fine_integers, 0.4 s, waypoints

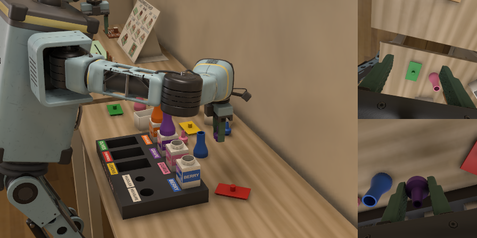R 468 -333 121, 1 -1 -100, -22 -98 1, 31. L 349 435 292, 0 0 -100, 99 -17 0, 71. Base. Camera -287 -1472 829, 43 80 -43, 88 -48 -1
46834,-33285,12134,31160,-3420,180,3115,34932,43549,29245,-24000,-20207,29,7068,0,0,0

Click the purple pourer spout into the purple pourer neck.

40272,-27637,18797,31247,-2938,95,2267,34923,43550,29268,-24001,-20213,20,7068,-24,-16,0
